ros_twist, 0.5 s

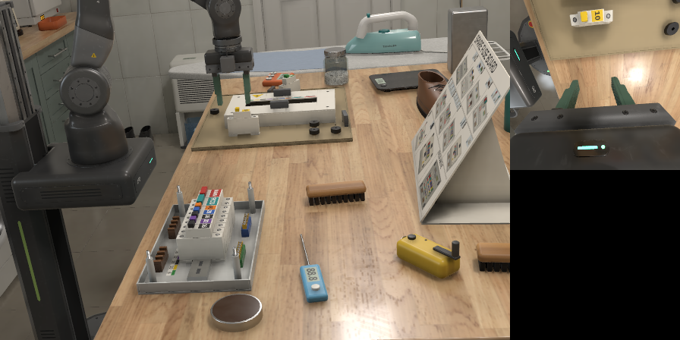R 414 18 998, 0 -1 -100, 100 1 0, 57. Base. Camera 652 -1546 1460, -12 92 -38, 99 9 -10

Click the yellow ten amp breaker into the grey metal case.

twist: {linear: {x: 0.001, y: 0.179, z: -0.045}, angular: {x: 0.00, y: 0.00, z: 0.00}}
gripper: {position: 0.057}
cmd_vel: {linear: {x: 0.000, y: 0.000}, angular: {z: 0.000}}
